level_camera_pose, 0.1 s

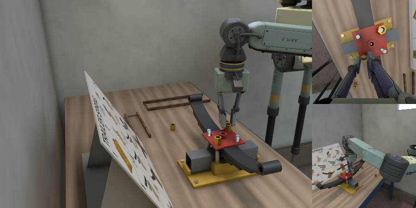R 193 378 769, -1 100 0, -100 -1 1, 17. Base. Camera 515, -1 39 92, 100 3 0
R548595442499600500400499501017 B500500500

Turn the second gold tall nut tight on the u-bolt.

R549595442499600500412499547009
